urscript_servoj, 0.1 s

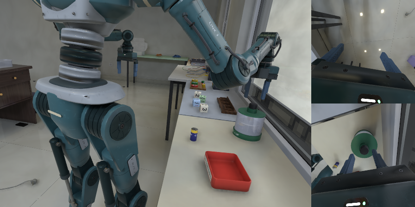R joints 19 34 10 86 29 -111 150, 431 -469 178, 0 0 -100, 33 -94 0, 52. L joints 47 40 -57 95 59 -94 44, 463 218 168, 0 0 -100, 0 100 0, 110. Torso joints 493. Base. Camera -394 -492 369, 82 48 -33, 52 -85 6
servoj([0.3369, 0.5880, 0.1706, 1.5045, 0.5117, -1.9451, 2.6146]) # right
rq_move(134) # right
servoj([0.8155, 0.7022, -1.0014, 1.6616, 1.0245, -1.6382, 0.7765]) # left
rq_move(0) # left
set_torso([0.493])
set_base([0.000, 0.000, 0.0000])

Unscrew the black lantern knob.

servoj([0.3138, 0.6147, 0.1314, 1.4676, 0.5503, -1.8745, 2.4313]) # right
rq_move(143) # right
